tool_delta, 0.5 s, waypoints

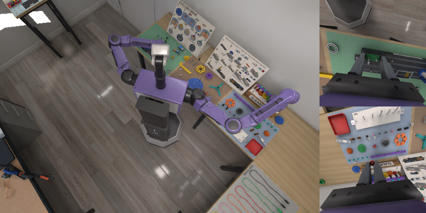R 688 1111 345, 0 100 0, -67 0 74, 13. L -49 1331 877, 0 100 0, -67 0 74, 45. Base. Camera 1374, -3 95 31, 100 4 0

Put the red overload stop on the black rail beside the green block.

R401612510500500500494 L526559423 B500500500
